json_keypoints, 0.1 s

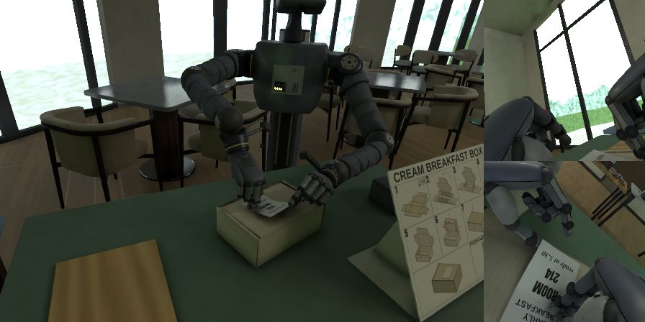R 710 -29 875, 0 1 -100, 75 66 1, 0, tips 14 41 122, 24 49 125, 5 49 125, -10 42 60, -21 40 55. L 728 72 901, 68 -56 -48, -61 -7 -79, 15, tips 15 -24 124, 16 -64 126, 6 -43 73, -10 -40 63, -22 -40 57. Base. Camera 1351 63 1311, -88 -17 -44, -21 98 3
{"right": {"points": [709.1, -29.7, 995.3, 702.1, -35.4, 875.2, 717.1, -22.1, 875.4], "thumb": [14.1, 41.3, 121.8], "index": [24.2, 48.7, 125.2], "middle": [4.7, 48.9, 124.9], "ring": [-10.1, 41.5, 60.1], "little": [-21.1, 40.3, 54.8]}, "left": {"points": [646.4, 139.5, 958.4, 717.0, 70.9, 887.6, 738.2, 73.3, 915.0], "thumb": [15.0, -23.7, 124.3], "index": [16.2, -63.5, 125.6], "middle": [6.4, -43.4, 73.4], "ring": [-9.6, -40.1, 62.8], "little": [-22.0, -40.1, 57.5]}, "base": [0.0, 0.0, 0.000]}

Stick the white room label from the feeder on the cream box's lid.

{"right": {"points": [710.1, -31.0, 987.0, 702.3, -37.8, 867.0, 717.2, -24.5, 867.0], "thumb": [14.1, 41.7, 121.2], "index": [24.8, 50.7, 125.9], "middle": [4.7, 48.9, 125.6], "ring": [-10.3, 41.4, 59.4], "little": [-20.9, 40.4, 54.5]}, "left": {"points": [646.9, 157.0, 971.9, 718.5, 88.5, 902.5, 737.3, 90.5, 926.8], "thumb": [14.7, -28.7, 124.3], "index": [15.7, -63.3, 125.6], "middle": [6.4, -43.5, 73.8], "ring": [-9.6, -40.1, 64.8], "little": [-21.8, -40.0, 58.3]}}
